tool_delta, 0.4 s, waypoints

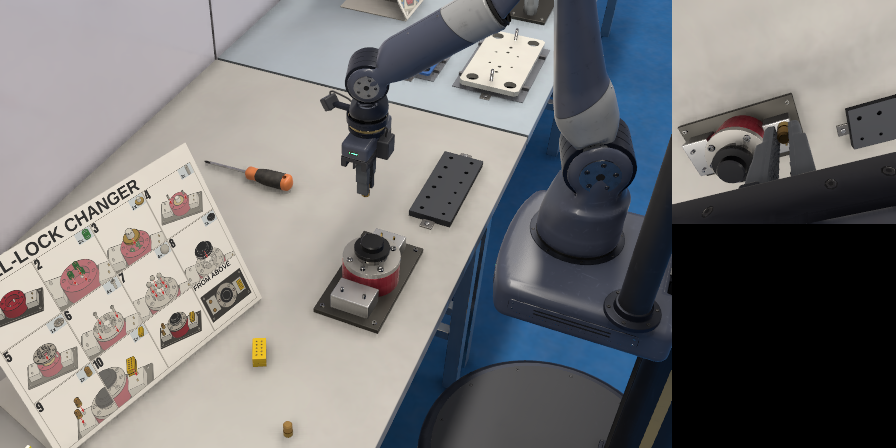R 55 933 1163, 0 100 1, 42 -1 91, 13. Base. Camera 1069, 0 66 75, 100 0 0

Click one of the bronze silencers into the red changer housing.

R473354513501500500495 B500500500
